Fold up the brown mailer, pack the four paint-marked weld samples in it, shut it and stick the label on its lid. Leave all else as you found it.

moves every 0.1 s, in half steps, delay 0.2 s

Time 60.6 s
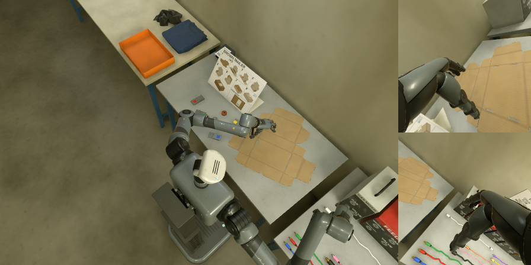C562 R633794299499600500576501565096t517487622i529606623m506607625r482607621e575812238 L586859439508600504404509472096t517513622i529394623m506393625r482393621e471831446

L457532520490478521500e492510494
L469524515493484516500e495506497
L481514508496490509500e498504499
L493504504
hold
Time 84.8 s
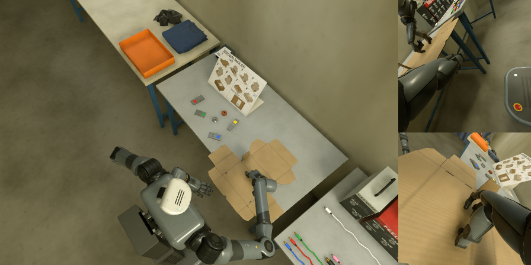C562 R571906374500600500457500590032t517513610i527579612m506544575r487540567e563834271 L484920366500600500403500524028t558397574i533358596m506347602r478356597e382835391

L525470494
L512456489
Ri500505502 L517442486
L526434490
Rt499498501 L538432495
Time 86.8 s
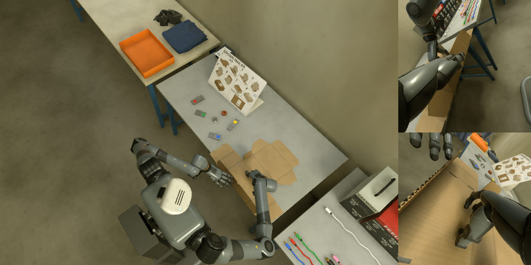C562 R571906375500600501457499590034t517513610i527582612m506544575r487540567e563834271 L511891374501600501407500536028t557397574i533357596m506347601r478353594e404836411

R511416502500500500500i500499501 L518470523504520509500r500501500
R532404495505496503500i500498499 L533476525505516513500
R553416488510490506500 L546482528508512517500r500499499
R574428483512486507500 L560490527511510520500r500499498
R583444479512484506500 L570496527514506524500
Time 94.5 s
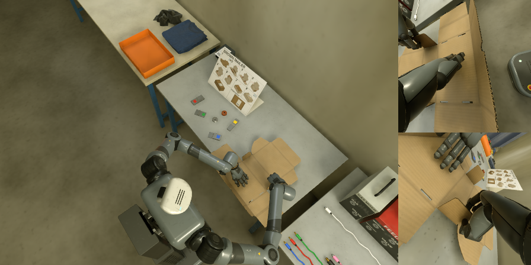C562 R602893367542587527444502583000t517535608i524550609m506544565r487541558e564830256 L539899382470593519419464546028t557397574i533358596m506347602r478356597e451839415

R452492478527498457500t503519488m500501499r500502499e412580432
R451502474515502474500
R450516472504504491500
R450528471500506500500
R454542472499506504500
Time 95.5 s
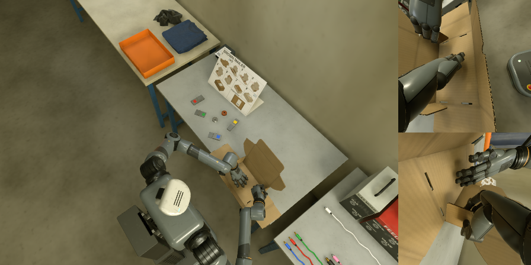C562 R584893356568561540450498587000t514534607i524550609m506545564r486543556e535851235 L538899381470593519419464547027t557397574i533358596m506349604r478356597e451839415

R502528501 Lm500508508
hold
Lm500508507
R510520506487504513500
R519510510476510528500 Lm500508507
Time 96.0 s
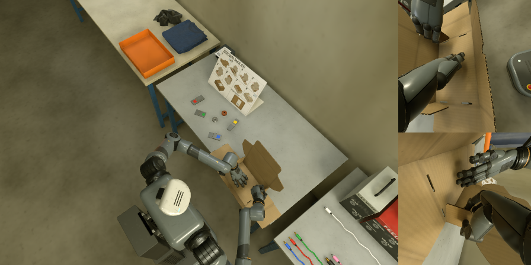C562 R584893356568561540450498587000t515534607i524549609m506545563r486543556e535851235 L538899381470593519419464547027t557397574i533358596m506348603r478356597e451839415

R526504516469508542500 Lm500508508
R531500519466504549500e590446553
R535498519465500551500e585444566 Lm500507508
R534496521467498553500e572452580
R535496525469496550500 Lm500508509
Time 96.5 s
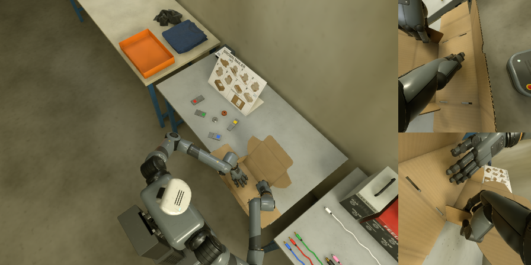C562 R590892359543589518455504589000t515534607i524549608m506545563r486543556e554841247 L538899381469593519420464547028t557397574i533358596m506348602r478356597e451839415

R535498529470492546500 L498516509m500508508
R530498532476488538500 L500516508
R524498531482486527500 L500516508
R517496527489486515500 L497516507m500507507
R509492521494486508500 L497516503
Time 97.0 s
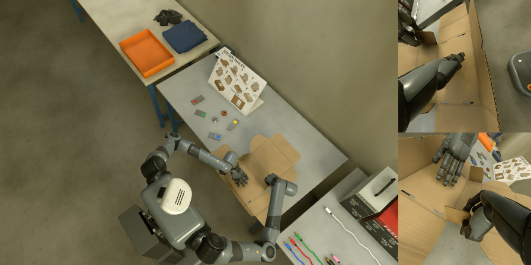C562 R597893365505600496447506584000t516535608i524550610m506545563r486543556e564832273 L539899383470593519419464547027t557397574i533358596m506348602r478356597e451839415

R505492513
R501494506498496500500 L492516500
R501496504 Lm500506507
hold
R500496502
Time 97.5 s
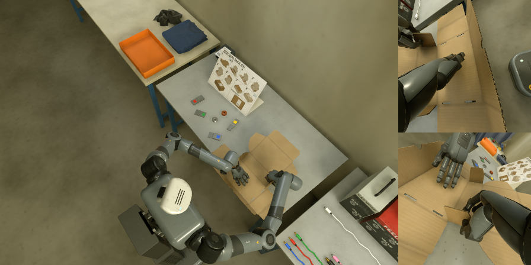C562 R598893367502600494442506581000t516535608i524550610m506545563r486543556e564830281 L540899383470593519418464546028t557397574i533358596m506348602r478356597e451839415

Lm500506506
R498498499508500490500 Lm500505506
R490500494519500477500
R483502488527500465500 Lm500505505
R475506481529500458500 Lm500510509
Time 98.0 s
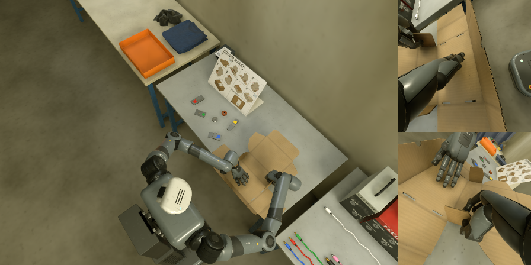C562 R597893368510599501443505582000t516535608i524549609m506545563r486543556e564832274 L540900384470593519418464546028t557397574i533358596m506347602r478356597e451839415

R470512476530502454500 Lm500510510
R465520475530502452500 Lm500505504
R464528476530502452500 Lm500503502
R464534476530502454500 L490518500m500503501
R466538477525502459500 Lm500503501
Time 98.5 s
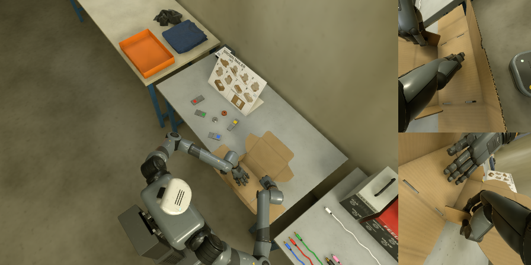C562 R591892363550582528448503585000t516534608i524549608m506545563r486543556e553842248 L540899383470594519418465545027t557397574i533358596m506349604r478356597e452839415

R471540482519502469500
R478538487513502478500
R483534490509500486500 Lm500507506
R490530492504500491500
Lm500506506
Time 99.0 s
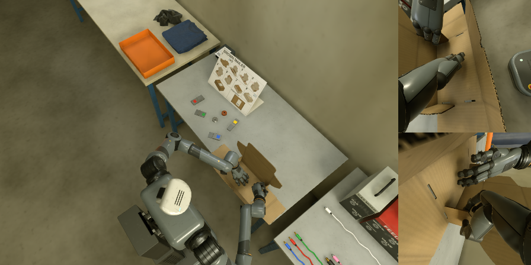C562 R586895360570558541450499587000t515534607i524549609m506545563r486543556e534854239 L540900383469593519419463545028t557397574i533358596m506347599r478356597e452839415

hold
Lm500506507
Lm500506508
R498518499490500511500
R503512503484500520500 L494512499m500507508
R503510503486500518500 L493482506m500507508
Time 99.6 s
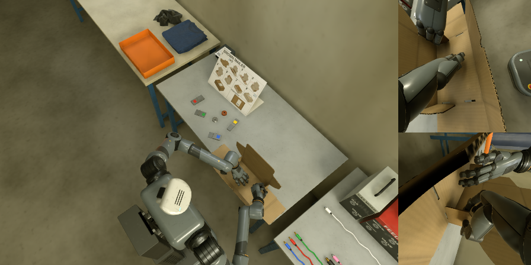C562 R586895360570558541450498587000t514534608i524549609m506545563r486543556e534854239 L540900383469593519419463545028t557397574i533358596m506347600r478356597e452839415

R500512502 L490440517500504508500m500507509
L478422513495504497500
L460434495488504482500m500496497
L435464476481506470500m500495494
L417490462474508461500
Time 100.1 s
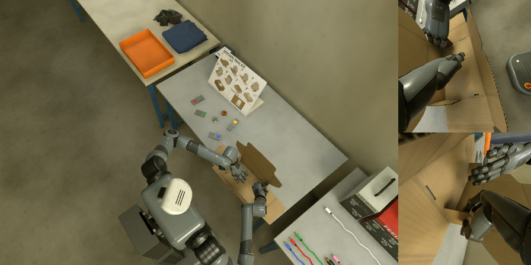C562 R586895360565565538450499587000t515535607i524549609m506545563r486543556e539851239 L535887384474595516418469549025t557397574i533358596m506352607r478356597e444835420

L410508449474508461500m500498497
L410518441478506468500
L422530436485502479500m500497496
L434540435491498490500m500497496
L464552441498494500500
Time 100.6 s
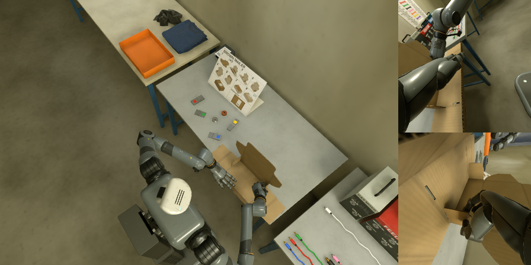C562 R586895360565565539450499587000t515535607i524549609m506545563r486543556e539851239 L513889370504600497417505556026t557397574i533358596m506350605r478356597e409834415

L503562452504490509500
L529542473507490511500
L541510499
L544486514
L544478521500500502500
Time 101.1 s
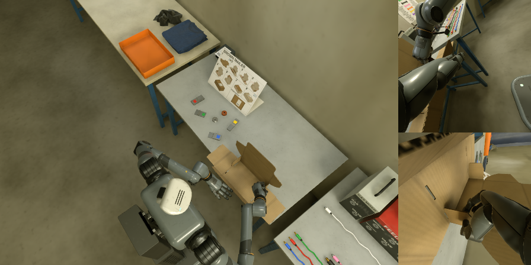C562 R586895360565565539450499587000t515535607i524549609m506545563r486543556e539851239 L514899360500600500414500550026t557397574i533358596m506350605r478356597e410846406

R498514500499502494500 L532484515r500498498
R497514503503508487500 L516492507
R496514501506512482500
R494514501506514480500 L500498502r500498498
R497512503505514478500 Lr500498498
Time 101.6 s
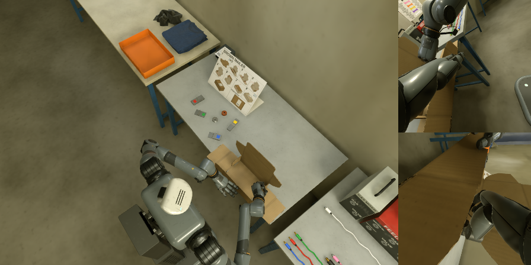C562 R585895361572558538454498589000t515535607i524549609m506545563r486543556e530857241 L520896363499600500414499550026t557397574i533358596m506350605r478356598e417846408

R497512503505512478500
R496512501503508485500 Lr500498497
Lr500499498
Lr500498498
Lr500500499
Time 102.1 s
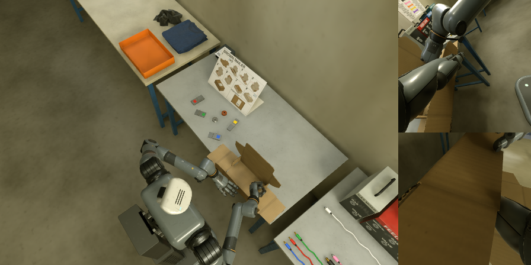C562 R585895362582546535462498592000t514534608i524549608m506545563r486543556e515865247 L520896363500600500414500550026t557397574i533358596m506350605r478355596e417846408

hold
R500510498500502490500
R500510498505502478500 Lr500500501
R497512497503500479500t508520488i499484488 Lr500500501
R498510499499500488500
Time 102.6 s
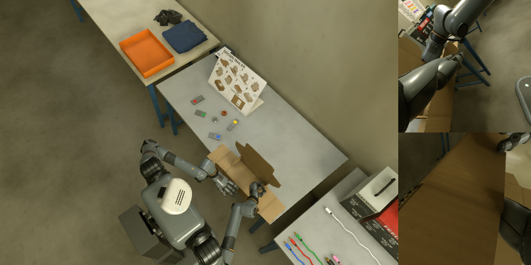C562 R585895362585539535462498593000t514534608i524549608m506545563r486543556e510866248 L520896363500600500414500550026t557397574i533358596m506350605r478355596e417846408

hold
R500512498
hold
R500512498501502494500
R498512499502502491500
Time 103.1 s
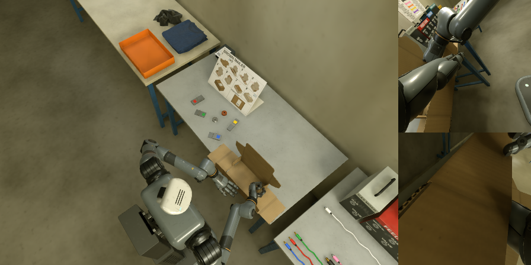C562 R585894362586535536462499592000t515534608i524549608m506545563r486543556e508867249 L520896363500600500414500550026t557397574i533358596m506350605r478355597e417846408

hold
R500516498501502494500
hold
R500516498
hold
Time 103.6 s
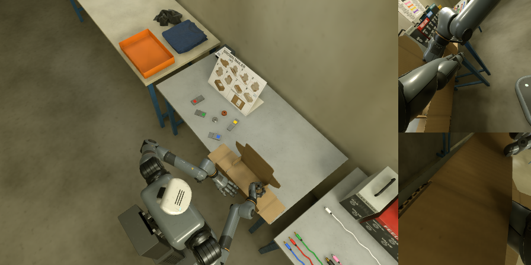C562 R585894361587533536462500593000t515534608i524549608m506545563r486543556e507867249 L520896363500600500414500550026t557397574i533358596m506350605r478356597e417846408

hold
R498516499503502493500 Lr500500499
R497516497502502491500
R495516497502502491500 L500502502
L477504518500502500500
R497518497503502493500t507521486i499485488 L445508537500504500500
L433510555500508500500r500500501
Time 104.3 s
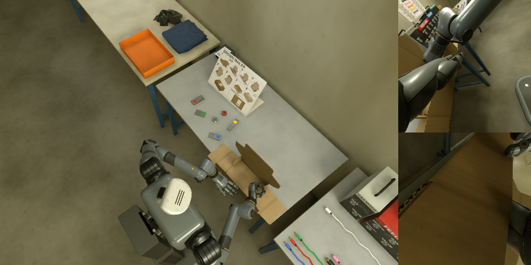C562 R585893361588532536462500593000t515534609i524549608m506545563r486543556e505867249 L520896363500600500414500551026t557397574i533358596m506350605r478356596e415844409

L440508569500512500500
L455506580498516500500
L467504588499516502500
L470504591500514502500
L468504592500514502500
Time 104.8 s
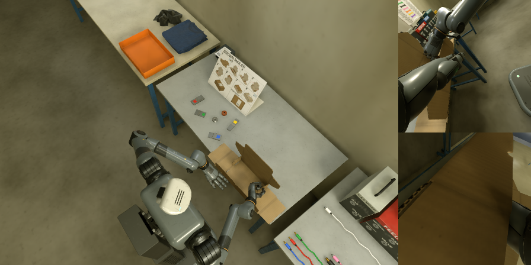C562 R585893361588531536462500593000t515534608i524549608m506545563r486543556e505867249 L504898381501600500420501560026t557397574i533358596m506350605r478356597e403822418

L462504591500512502500
L457504590500510500500
L484504572498506500500
L528502549
L561500533
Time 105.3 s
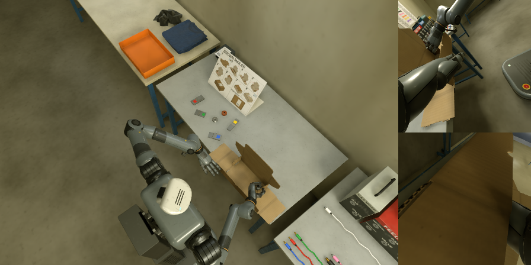C562 R585893361588531536462500593000t515534608i524549609m506545563r486543556e505867249 L494899405501600500427500568026t557397574i533358596m506350605r478356597e401808421

L571502524
L573502524
L569500523
L565492516505500505500m500497496
L560482501513500511500
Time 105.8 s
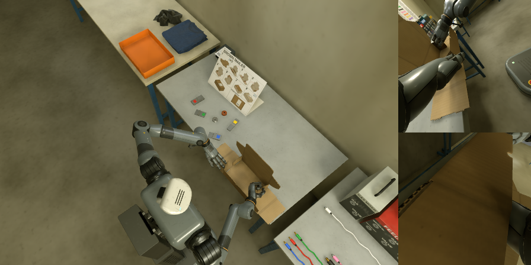C562 R585893361588531535463500593000t516534609i524549609m506545563r486543556e504867250 L510899413500600499427500569026t557397574i533358596m506351606r478356598e414820424

L551478482516504517500
L540480470516510517500m500495493
L533482466518516514500m500496495
L527482465517522512500m500497496
L519486469513526511500i500498499
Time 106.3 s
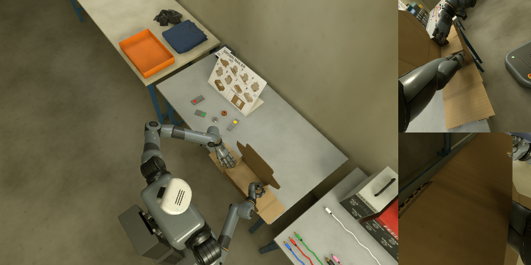C562 R585893361588531535463501593000t516534609i524549609m506545563r486543556e504867250 L523894411489599511432484572026t557397574i533359597m506350605r478356597e430823426

Rt506521486i499485489 L515490474508526508500
L508494482505518503500
L501498487502510501500i500501501
Li500502502
Li500501501
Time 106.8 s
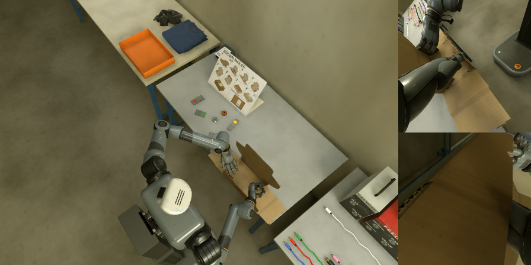C562 R585893361588532535463500593000t516534609i524549609m506545563r486543556e505867249 L527891405485596523449472581026t557397574i533357597m506350606r478356597e438823426

L502502500i500499499
Li500498497
Li500498497
Li500498497
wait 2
L501500498
